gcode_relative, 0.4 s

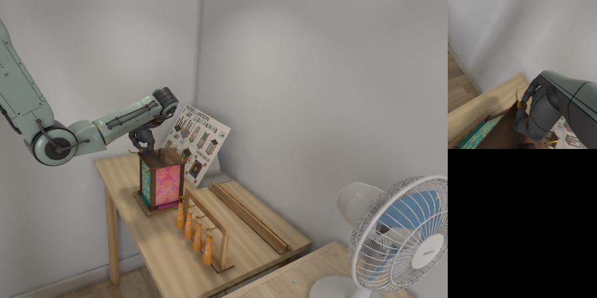R 461 314 200, 10 11 -99, -49 87 5, 8, tips 22 37 129, 24 75 131, 8 52 81, -14 50 72. Base. Camera 340 -715 660, 37 84 -39, 93 -36 10

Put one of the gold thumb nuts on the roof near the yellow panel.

G91 G1 X-0.6 Y0.2 Z-7.8 A0.0 B0.0 C0.0 S5.0
